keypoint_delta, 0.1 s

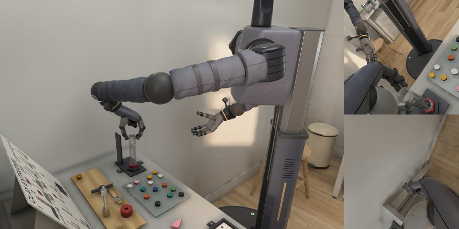R 124 543 1223, -97 -11 -22, -17 95 26, 96, tips 15 -12 123, 21 106 124, 4 106 125, -13 107 122, -28 104 102. L -161 479 936, 0 100 -1, -96 0 -28, 29, tips 15 -24 124, 24 -68 125, 6 -69 125, -11 -43 56, -22 -42 51. Base. Camera 638, 0 38 93, 100 0 0

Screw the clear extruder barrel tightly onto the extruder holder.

R500500499501499500500499500t500500500 L500500499504499474496500525t500505500i500495500m500495500r500502506l501501503 B500500500
